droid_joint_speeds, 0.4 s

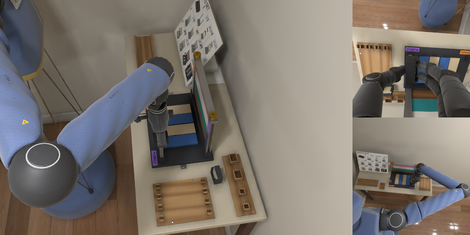R joints 98 72 -114 126 -73 -8 57, 546 -437 1052, 3 3 -100, 9 100 3, 24, tips 0 -22 176, 15 22 177, -15 26 178. Torso joints 912. Base. Camera 455 -1075 2066, 13 57 -81, 97 -22 0

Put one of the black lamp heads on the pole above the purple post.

[-0.04, -0.01, -0.01, -0.02, 0.04, -0.03, -0.02, 0.94, 0.000, 0.000, 0.000, 0.000, 0.000, 0.000, 0.000, 0.000, 0.000, 0.000, 0.000, 0.000, 0.000]
